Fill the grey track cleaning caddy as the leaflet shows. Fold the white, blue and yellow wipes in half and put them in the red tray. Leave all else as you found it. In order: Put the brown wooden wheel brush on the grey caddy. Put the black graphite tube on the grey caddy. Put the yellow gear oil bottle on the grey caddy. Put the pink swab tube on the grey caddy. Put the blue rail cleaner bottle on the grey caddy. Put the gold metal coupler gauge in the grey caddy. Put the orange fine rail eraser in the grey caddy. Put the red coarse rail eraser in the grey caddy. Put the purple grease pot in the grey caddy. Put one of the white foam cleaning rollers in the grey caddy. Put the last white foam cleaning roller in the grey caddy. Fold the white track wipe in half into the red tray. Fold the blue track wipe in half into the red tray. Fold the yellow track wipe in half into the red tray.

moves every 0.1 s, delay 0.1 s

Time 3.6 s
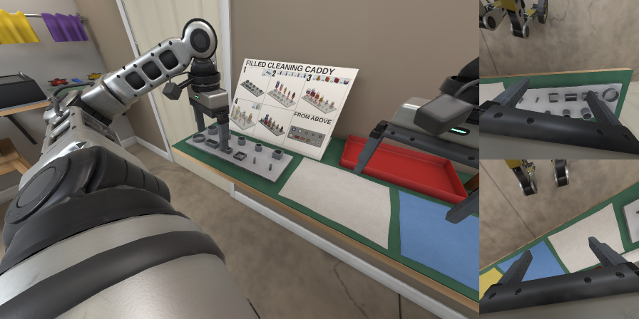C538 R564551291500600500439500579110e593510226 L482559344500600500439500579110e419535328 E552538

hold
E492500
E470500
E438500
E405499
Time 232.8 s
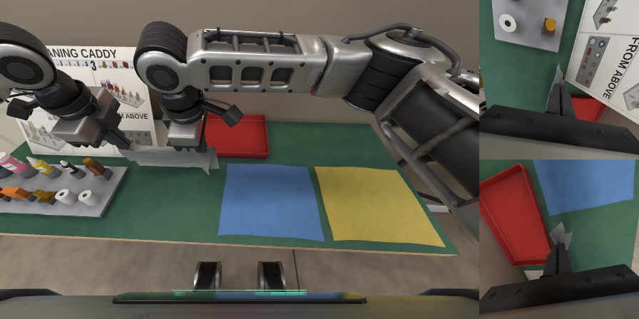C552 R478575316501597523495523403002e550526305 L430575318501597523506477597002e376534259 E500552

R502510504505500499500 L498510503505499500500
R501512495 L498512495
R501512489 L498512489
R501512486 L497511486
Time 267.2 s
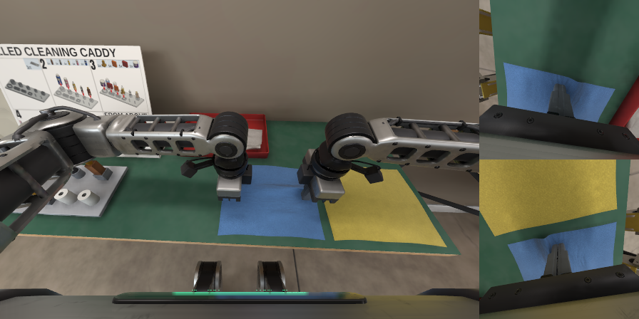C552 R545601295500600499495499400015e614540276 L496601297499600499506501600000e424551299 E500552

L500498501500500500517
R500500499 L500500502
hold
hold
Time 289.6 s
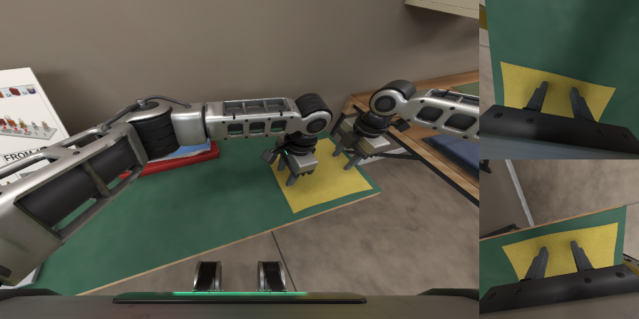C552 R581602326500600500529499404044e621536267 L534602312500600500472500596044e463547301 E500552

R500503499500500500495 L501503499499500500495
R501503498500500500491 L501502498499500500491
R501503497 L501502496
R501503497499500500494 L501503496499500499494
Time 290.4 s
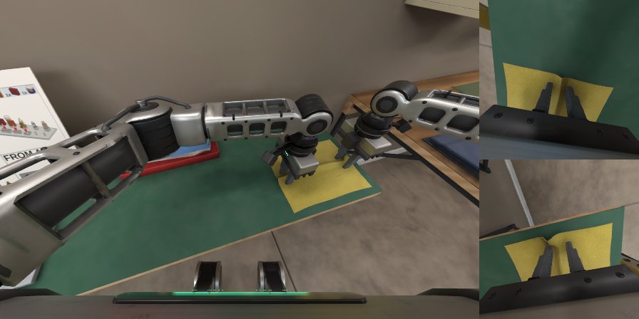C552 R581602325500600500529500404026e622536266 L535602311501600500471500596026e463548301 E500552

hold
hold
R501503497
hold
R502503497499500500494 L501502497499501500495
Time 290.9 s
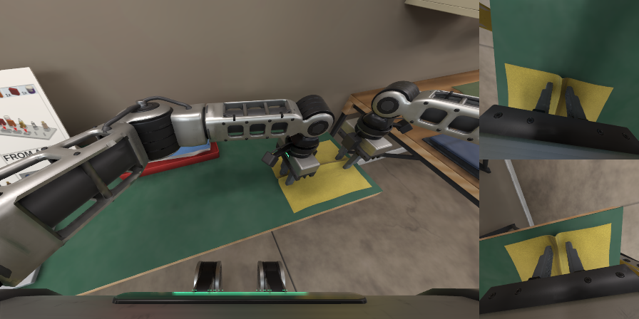C552 R581602324500600500529500404026e622536266 L535602310500600500471500596025e463548301 E500552

R502503496 L502502496
R502503495499501500494 L502503495499500500492
R502503495 L502503495
R502503496 L501502495
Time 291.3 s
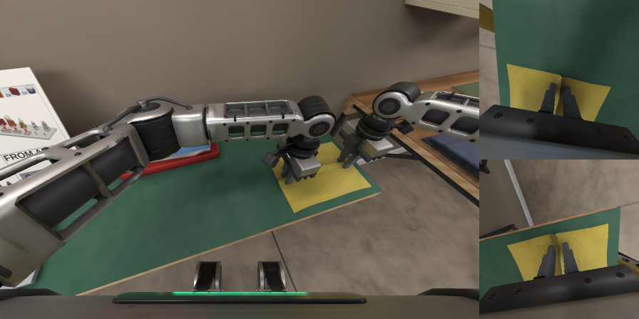C552 R582602323500600500528500404015e622535265 L535602309500600500472500596014e463548301 E500552

R501502498 L501501496
R500501500500500500495 L500501499500500500495
R500501501 L500500501
hold
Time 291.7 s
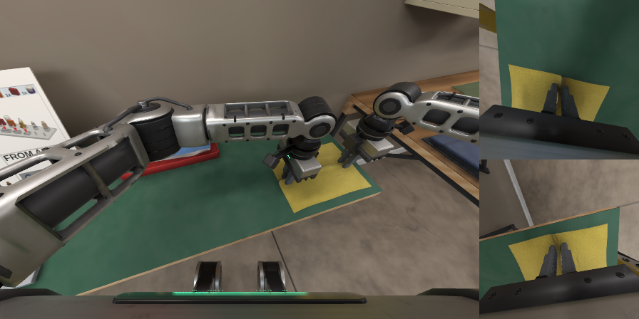C552 R582602323500600500528500404010e622535265 L535602309500600500472500596009e463548301 E500552

R500501501500500500496 L500501501500500500496
hold
R500501500500500500497 L500500500500500500497
hold
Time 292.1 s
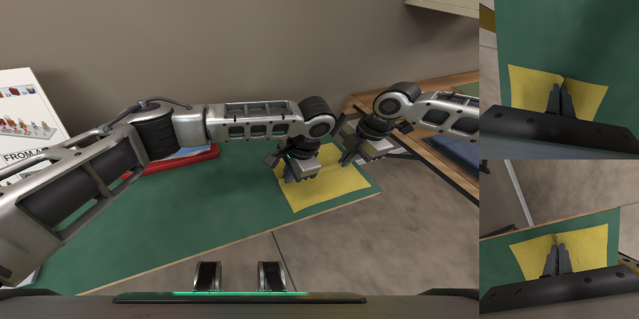C552 R582602323500600500528500404002e622535265 L535602309500600500472500596002e463548301 E500552

hold
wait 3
R500495500 L500495500e500494502
R500489500 L500489500
R500483501 L500483500
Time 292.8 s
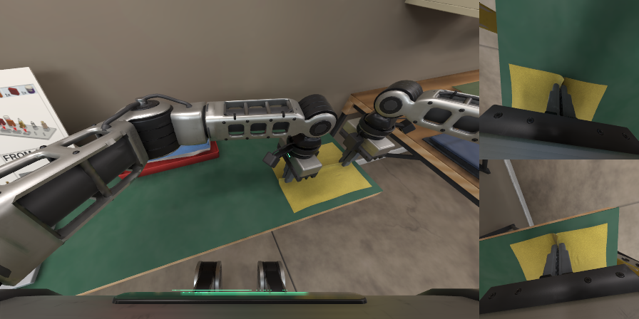C552 R581601323500600500529500404002e622535265 L535600309500600500472500596002e463547301 E500552

R500479501 L500480500
R499475501 L499476501
R498472501 L498472501
R498467502501500500500 L497467502501500500500
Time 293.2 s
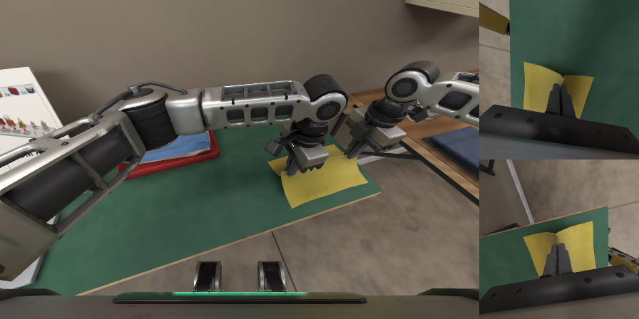C552 R581591323500600500528500404002e623533264 L535591309500600500472500596002e463542302 E500552

R495465502 L495465502502500501500
R488464503502500501500e497487506 L488464504503500501500e491475505
R479466505504500501500 L480466505503500501500e483470506
R470472507505500501500 L470472507504500502500e473474506
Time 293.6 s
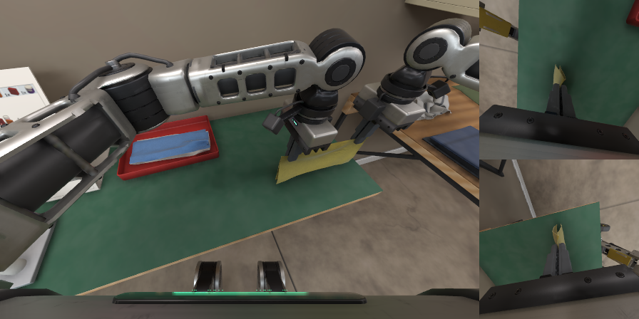C552 R577576325499600503528503404002e622529266 L531576310499600504472496596002e461534304 E500552

R463480508506500502500 L462480507506500502500e465476504
R459486507506500502500 L458486508506500502500e461476502
R457488507506500502500 L458489507505500502500
R457491507505500502500 L458491507505500502500
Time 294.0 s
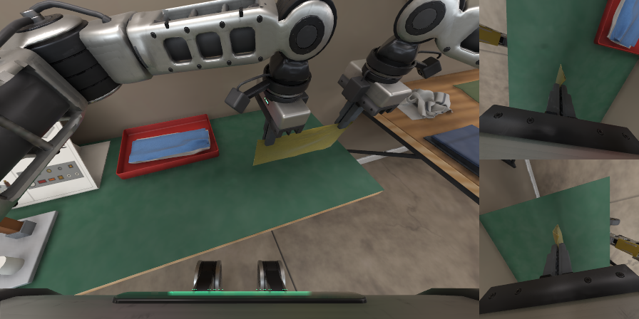C552 R561567328497599511528512405002e618526273 L515566314497599512472488595002e447522306 E500552

R457495507505500502500 L457495507505500502500
R456496508507500502500 L456496508506500502500
R456497509509500503500 L456498509508500503500
R456499508508500503500 L456499509508500503500
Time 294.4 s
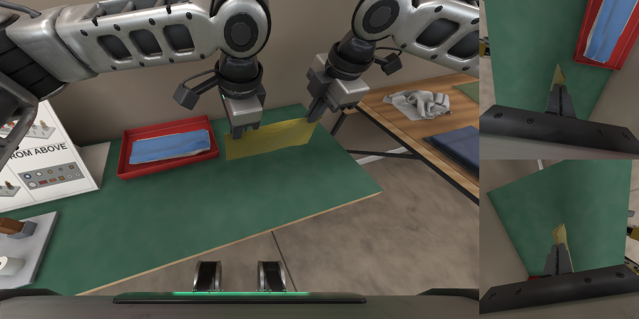C552 R543565331494598520528521406002e609524284 L496565317495598520472479594002e430521304 E500552

R456500508507500503500e474497521 L456500508507500503500
R456500508506500502500e471495521 L456500508506500502500
R456499508506500502500 L456500507506500502500
R456500507506499502500 L456500507506499502500
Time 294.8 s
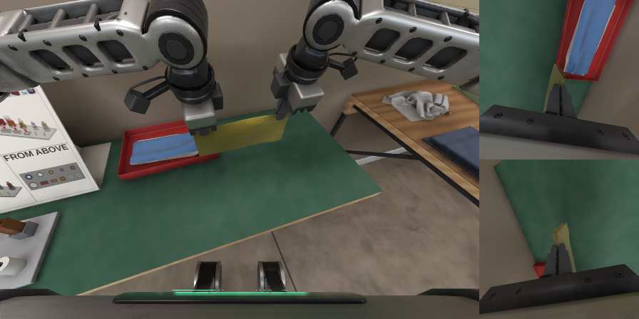C552 R524565335491595530527531409002e598524293 L477565320492595531473468591002e413521298 E500552

R457500507507499502500 L456500508506499502500
R457500507507500502500 L457500508506500502500
R456500508507500502500 L457500508506500502500e466500470
R456500508507500502500 L456499509507500503500
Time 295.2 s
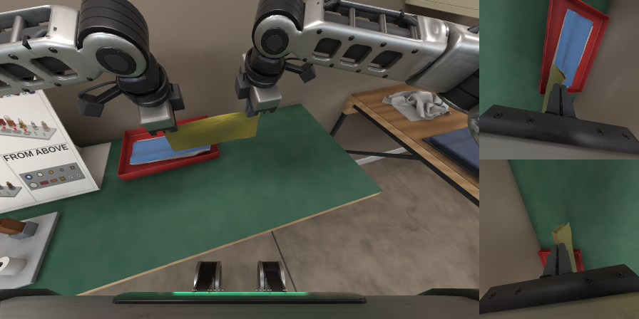C552 R505565338488591539526541412002e583524301 L459565324489591539474460588002e396523288 E500552

R457499510507500503500 L456499510508500503500
R458500513507500503500 L458501513507500502500
R460502517506500502500 L460502518506500502500
R463503522506500501500 L463503523505500502500
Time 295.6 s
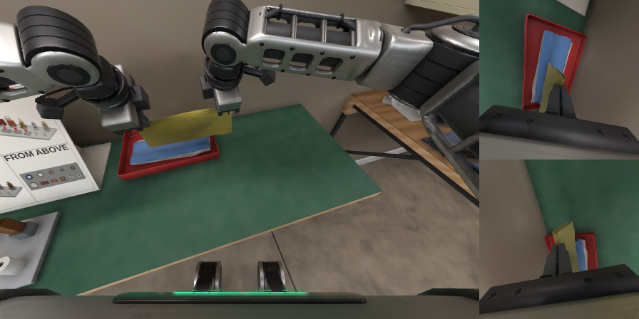C552 R486565343486587548525550417002e567524305 L440565329486587548476450583002e384524273 E500552

R467504526505500501500 L467504526504500501500
R471505527504500502500e469502500 L471505527504500501500
R475504527504499502500e475501498 L475505526505500502500
R479504524505499502500 L478504523505499502500
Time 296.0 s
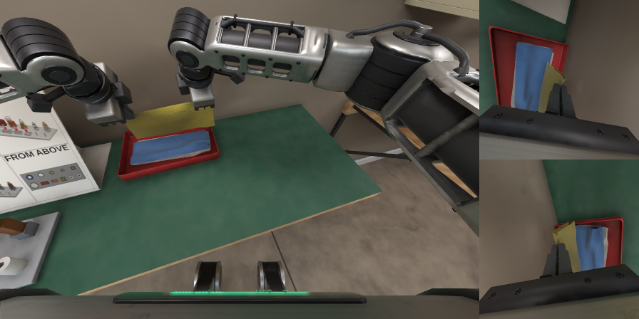C552 R472568354484583553523555420002e552526306 L426568340484583553477444580002e379527266 E500552

R481503521504500501500 L480503520504500501500
R484501518503500501500 L483501518503500500500
R486502515503500501500 L486502515502500501500
R490503512 L490502511502500501500
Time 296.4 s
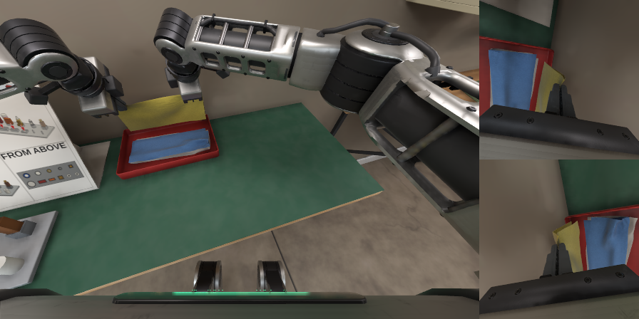C552 R465567362483580557523560423002e542525304 L418567348483580557477440577002e378527264 E500552

R493502508 L492502508
R496500504501500500500 L495501504501500500500
L499500502501500500500
R500500500
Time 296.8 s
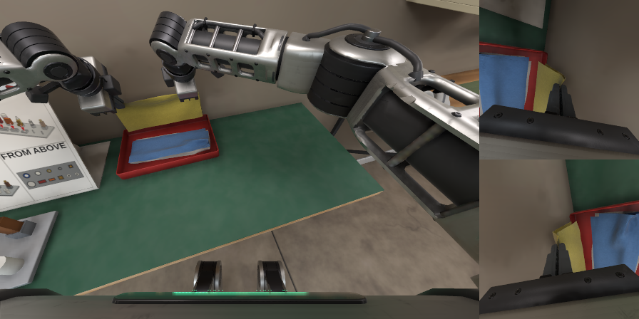C552 R462567365483579559523561424002e537526303 L415568351483579559478439576002e378528264 E500552

R500500500
hold
hold
hold
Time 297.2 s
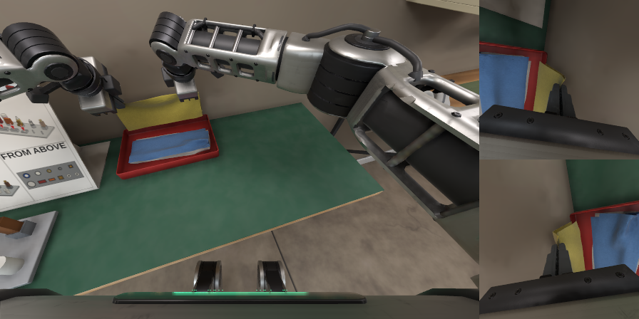C552 R462567365483579559523561424002e537526303 L415568351483579559478438576002e378528264 E500552

hold
hold
hold
hold
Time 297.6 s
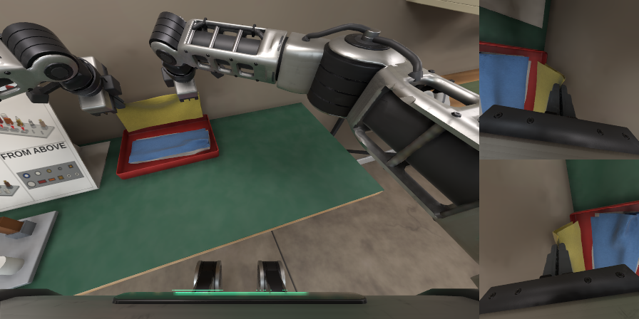C552 R462567365483579559523561424002e537526303 L415568351483579559478439576002e378528264 E500552

hold
hold
hold
hold
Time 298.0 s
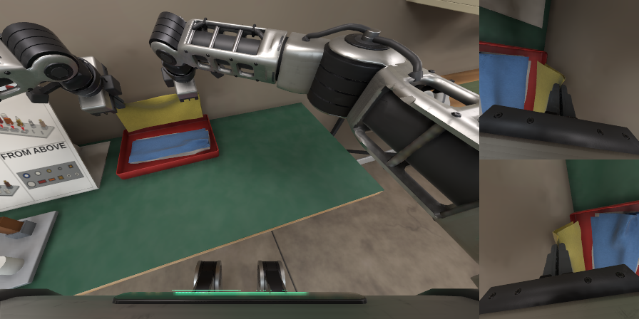C552 R462567365483579559523561424002e537526303 L415568351483579559478438576002e378528264 E500552

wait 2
R499504502501500501500 L499504501
R499509504 L499509503501500500500
R499514505501500500500 L499514504
R498516503501500500500 L499516504501500500500
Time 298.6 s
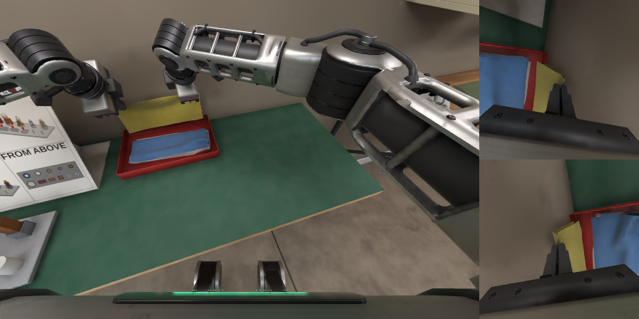C552 R462570366482578559522562425002e537527303 L415570352483578560478438575002e378528264 E500552

R500518499 L500517500
R502517495 L502518494
R504516489499500500500 L503516488499500500500
R504513485498500500500 L504514485498500500500
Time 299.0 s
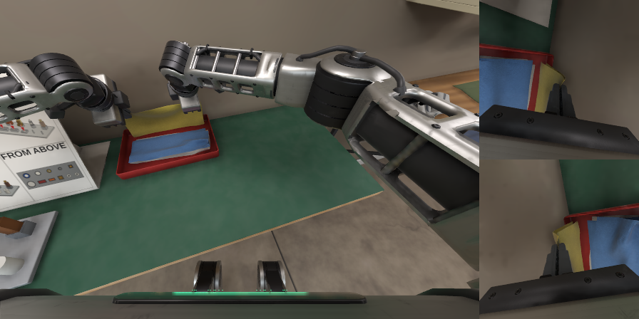C552 R462577365482578560522562425002e537531303 L415578351483578560478438575002e378531264 E500552

R505512483498500499500 L505511484498500499500
R506512483498500499500 L506511483498500499500
R505511483498500499500 L505511482498500499500
R505511483498500499500 L505511483498500500500
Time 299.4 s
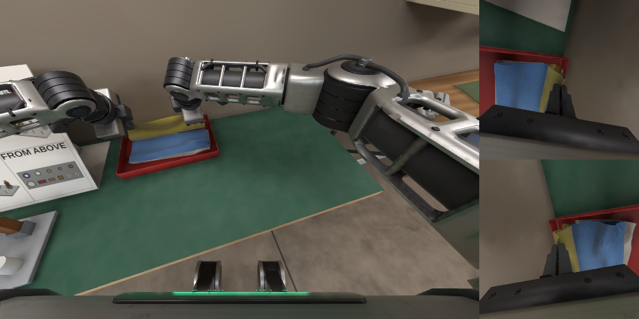C552 R464583358483580558523560423002e541534304 L418583344483580558477440577002e377532261 E500552

R505511482498500499500 L505511483498500500500
R505511483497500500500e509502501 L505511483498500499500
R505511483497500500500 L505511483498500499500
R505510483498500499500 L505511483497500500500
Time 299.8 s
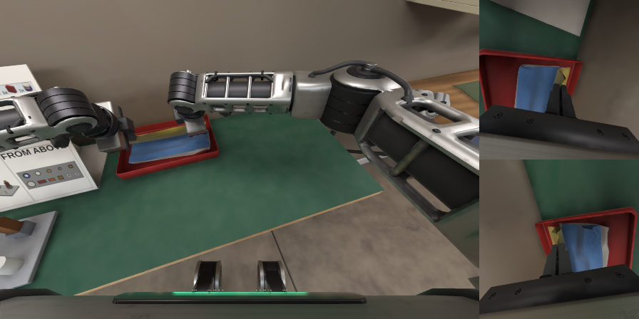C552 R466587351483582555523557421002e545535305 L420587337484582555477442578002e376533258 E500552

R506511483498500499500 L505511483497500500500
R505511484498500499500 L505510483498500499500
R504510486498500499500 L504510485498500499500
R504509488498500499500 L504509488
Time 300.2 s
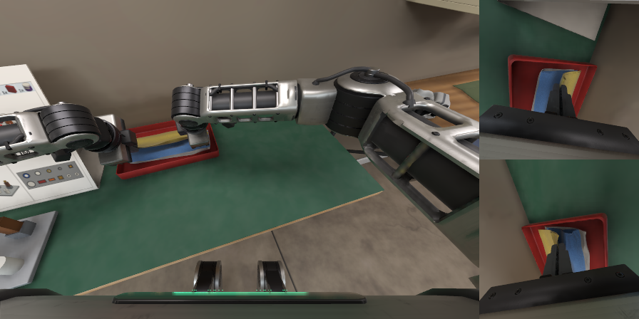C552 R468592343484584552524555420002e548537305 L422592329485584552476445580002e375534256 E500552

R503507491 L503507491499500500500
R502505493499500500500 L502505493499500500500
R501503496 L501503496
hold
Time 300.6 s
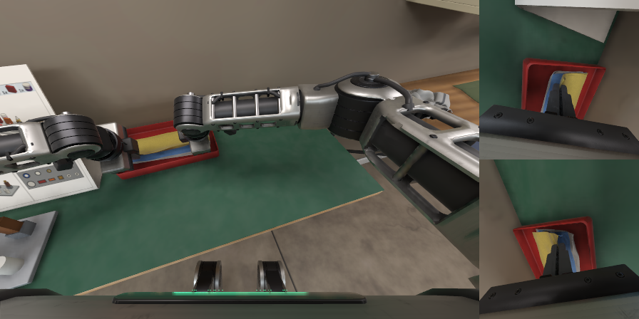C552 R469595340485585551524553419002e549539305 L423595326485585551476447581002e375534255 E500552

hold
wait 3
R500499499 L500499500
R500497499500500500510 L500498499500500500510
R500497499 L500497498
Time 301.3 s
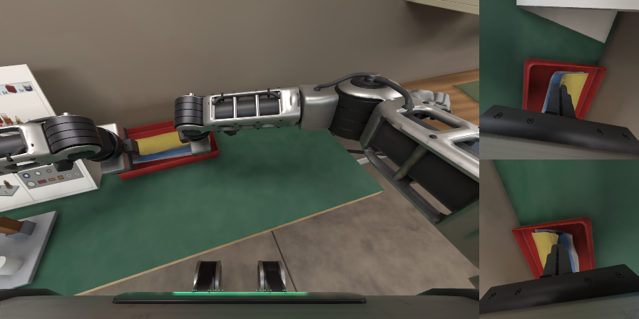C552 R470595339485585551524553419002e549539305 L423595326485585551476447581002e375534255 E500552

R501497498 L501497498
R502497495 L501497496
R502496493 L502496493
R503493490499500500500 L503493490499500499500
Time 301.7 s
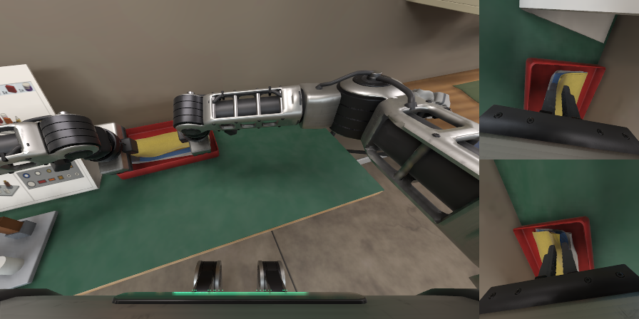C552 R470593338485585551524553419012e550538305 L423593324485585551476447581012e374534254 E500552

R504489488498500499500 L504489487497500499500
R505485485494500498500 L505485484494500498500
R505482481490500497500 L505482483490500497500
R505478481488500496500e500486501 L506478482488500497500
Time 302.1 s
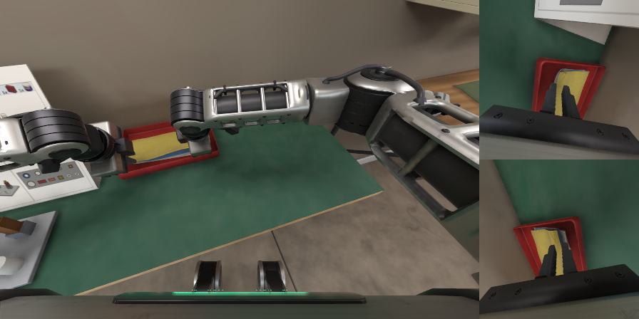C552 R471589333486587547525549417012e551536305 L425589319486587547475451584012e374532252 E500552

R505476481487500496528e498484501 L506475481487500496528
R505474482486500496500 L506474482486500496500
R505473483486500496540 L504473484486500496540
R504474486487500496540 L504474486487500496540
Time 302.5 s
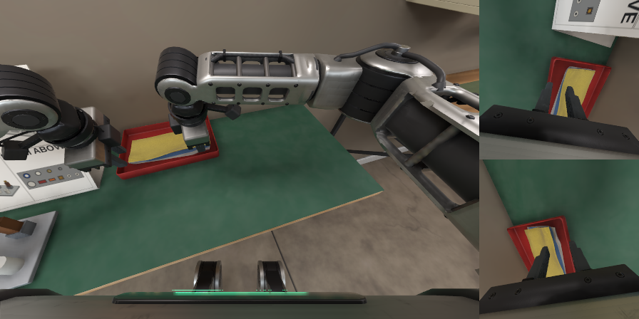C552 R474579325491595530527531409040e551530306 L427579311491595530473469591040e374529252 E500552

R503477488489500497540e496494501 L504477488489500497540e502490506
R503481492491500497530e495490499 L503481491491500497530e501492504
R502486494493500497500 L502486494492500498500
R501492497496500498500 L501492497
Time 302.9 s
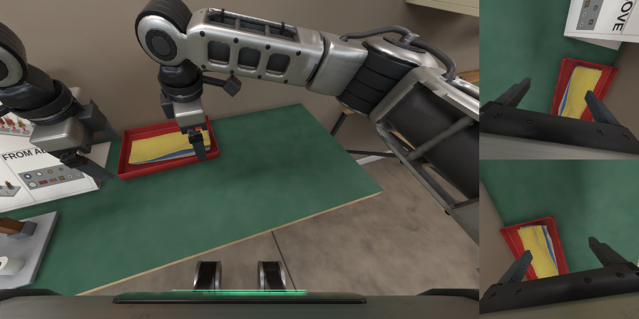C552 R475568320496599512529513405110e548525305 L429568305497599513472487595110e374525255 E500552

R500497499
L500500500
hold
hold
hold
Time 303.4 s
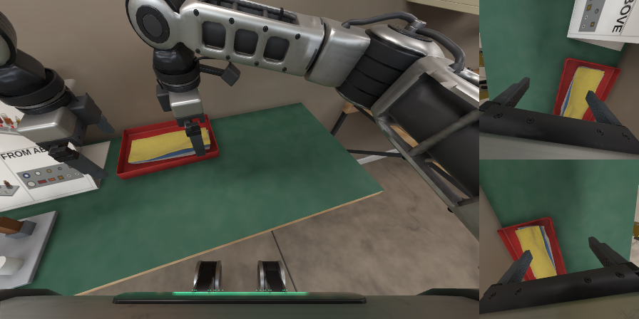C552 R476566319497599510529510405110e548524305 L429566305497599510472490595110e375525256 E500552

hold
R501500500
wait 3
E507500
E527498
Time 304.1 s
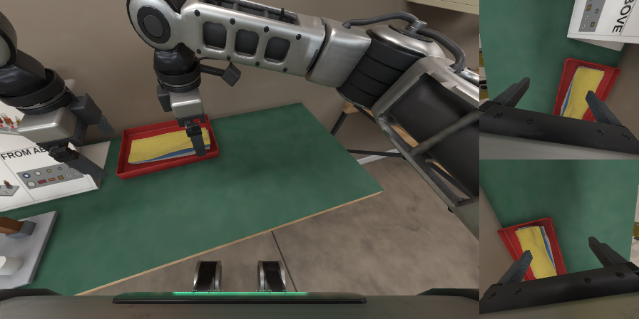C552 R476566319497599510529510405110e548524305 L429566305497599510472490595110e375525256 E500552

E558494
E592491
E621488
E641486
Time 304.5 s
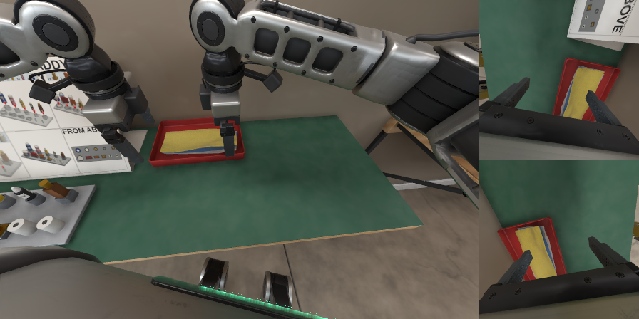C550 R500567322500599510503510401110e566525290 L451567321500599510497490599110e386526287 E515551

E650485
E648485
E634486
E609489
